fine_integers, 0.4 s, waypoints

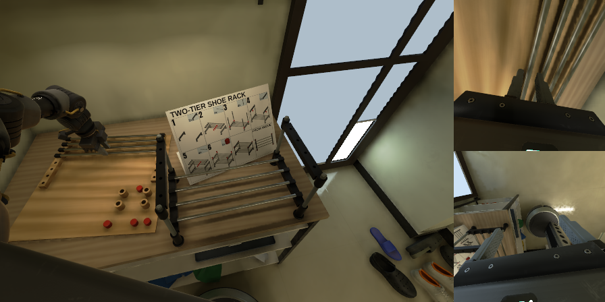R 382 -420 394, 0 0 -100, -84 -54 0, 110. L 560 641 61, 15 4 -99, 95 27 15, 24. Head 13 49. Camera 126 17 705, 64 14 -76, 22 -98 0
38211,-41981,39434,-27544,15084,-20,11000,55974,64140,6138,18356,24245,1803,2404,2213,8613

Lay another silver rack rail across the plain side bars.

38243,-41978,39426,-27546,15082,-15,11000,56518,64160,3167,18359,24255,1787,2404,2208,8613
